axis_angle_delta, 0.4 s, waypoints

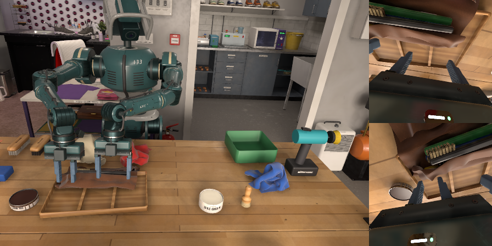R 656 -110 58, 23 0 -97, 1 100 0, 36. L 657 47 79, 26 0 -97, 1 100 0, 87. Base. Camera 1351 229 604, -90 5 -43, 3 100 6

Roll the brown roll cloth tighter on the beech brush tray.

right position: 0.0 0.0 -1.1; rotation: 0.10 -0.99 0.10 0.1
left position: -0.1 0.1 0.0; rotation: 0.87 0.41 0.25 0.3
base: 0.0 0.0 0.0
